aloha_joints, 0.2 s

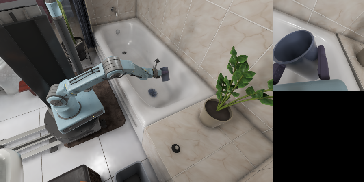R joints -60 57 29 89 27 -56 123, 245 744 117, 33 94 -14, 75 -17 64, 63. Torso joints 34. Camera 741 111 849, -50 36 -79, 56 83 2
[-1.051, 0.992, 0.503, 1.553, 0.468, -0.980, 2.153, 0.88, 0.034]

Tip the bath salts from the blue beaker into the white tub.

[-0.917, 1.060, 0.678, 1.551, 0.347, -0.912, 2.454, 0.76, 0.033]
